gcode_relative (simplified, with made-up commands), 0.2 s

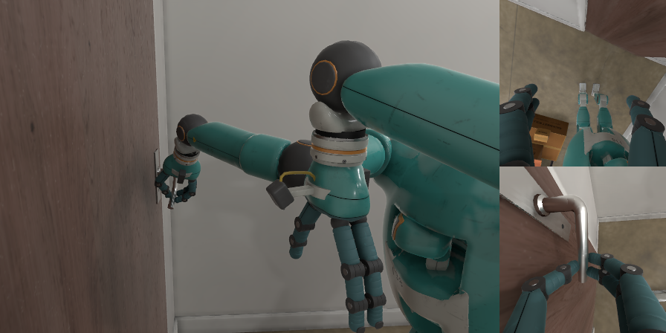R 509 -478 979, 11 -55 -83, -96 17 -23, 9, tips 0 -13 144, 12 14 146, -12 12 146. L 440 123 1078, 0 0 -100, 0 -100 0, 126, tips 0 75 145, 12 -74 147, -12 -74 147. Camera 679 453 1330, -37 -89 -28, -93 38 2

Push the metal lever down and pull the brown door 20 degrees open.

T1 G91 G1 X-25.6 Y16.0 Z5.4 A4.0 B-1.5 C-2.5 S0.0
